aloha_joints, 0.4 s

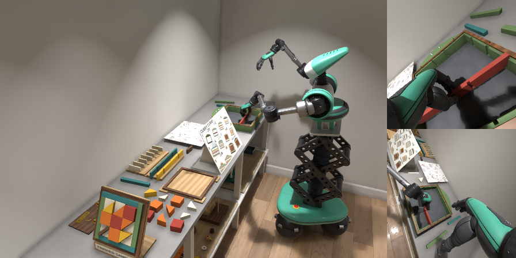R joints 105 58 -52 94 95 -97 4, 499 -252 409, -1 0 -100, 82 57 -1, 96, tips 15 -12 123, 21 106 124, 4 106 125, -13 107 122, -28 104 102. L joints 78 10 -78 79 37 -77 66, 585 -69 53, -3 -3 -100, -100 5 3, 7, tips 15 -35 124, 24 -57 125, 6 -56 125, -10 -43 56, -22 -42 51. Torso joints 223. Base. Camera -36 2277 1089, 38 -82 -43, -91 -42 0
[1.363, 0.180, -1.362, 1.384, 0.651, -1.344, 1.159, 0.07, 0.015, -0.035, 0.124, 0.024, -0.057, 0.125, 0.006, -0.056, 0.125, -0.010, -0.043, 0.056, -0.022, -0.042, 0.051, 1.837, 1.004, -0.900, 1.635, 1.659, -1.694, 0.078, 1.00, 0.015, -0.012, 0.123, 0.021, 0.106, 0.124, 0.004, 0.106, 0.125, -0.013, 0.107, 0.122, -0.028, 0.104, 0.102, 0.223, 0.000, 0.000, 0.000]

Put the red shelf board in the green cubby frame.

[1.359, 0.191, -1.362, 1.395, 0.650, -1.343, 1.159, 0.00, 0.016, -0.044, 0.122, 0.024, -0.052, 0.125, 0.006, -0.053, 0.124, -0.010, -0.043, 0.056, -0.022, -0.042, 0.051, 1.838, 1.003, -0.900, 1.636, 1.659, -1.694, 0.079, 1.00, 0.015, -0.012, 0.123, 0.021, 0.106, 0.124, 0.004, 0.106, 0.125, -0.013, 0.107, 0.122, -0.028, 0.104, 0.102, 0.223, 0.000, 0.000, 0.000]
